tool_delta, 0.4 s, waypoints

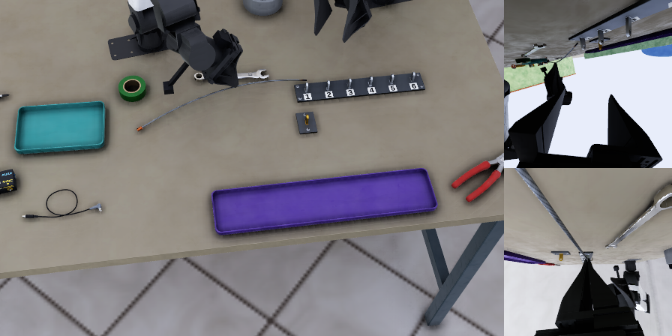R -27 1187 976, 74 66 12, -28 14 95, 1. L 192 1134 1078, -55 20 -81, 74 -34 -58, 75. Camera 1244, 1 84 54, 100 -1 0

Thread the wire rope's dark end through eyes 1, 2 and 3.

R535503485513499506499 L500500500
